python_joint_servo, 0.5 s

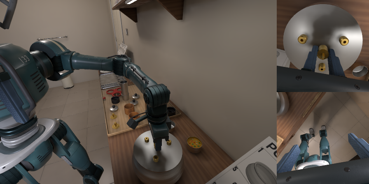R joints 129 47 -96 109 -57 103 -116, 368 -188 1244, 0 0 -100, 0 -100 0, 110. L joints 80 21 -86 71 81 -88 -104, 548 101 960, 0 0 -100, -43 90 0, 24. Torso joints 460. Base. Camera 613 -223 1364, -31 82 -48, 95 31 -8
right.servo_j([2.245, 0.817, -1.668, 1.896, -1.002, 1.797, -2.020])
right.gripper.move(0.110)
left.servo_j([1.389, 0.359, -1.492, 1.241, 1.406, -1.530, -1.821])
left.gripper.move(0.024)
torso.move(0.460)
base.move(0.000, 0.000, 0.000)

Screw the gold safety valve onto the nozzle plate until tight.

right.servo_j([2.244, 0.815, -1.668, 1.892, -1.003, 1.798, -2.022])
left.servo_j([1.387, 0.360, -1.508, 1.240, 1.408, -1.512, -2.818])
left.gripper.move(0.034)
